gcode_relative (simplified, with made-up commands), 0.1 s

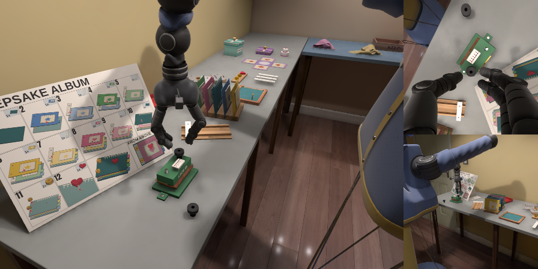R 607 47 123, 0 -1 -100, 85 53 -1, 33, tips 0 -29 176, 15 27 178, -15 27 178. Base. Camera 303 552 509, 36 -77 -54, -90 -43 1

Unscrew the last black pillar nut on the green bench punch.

G91 G1 X0.1 Y0.0 Z-3.0 A0.0 B0.1 C-1.6 S32.3
M100 (index) 0.0 -1.1 0.1
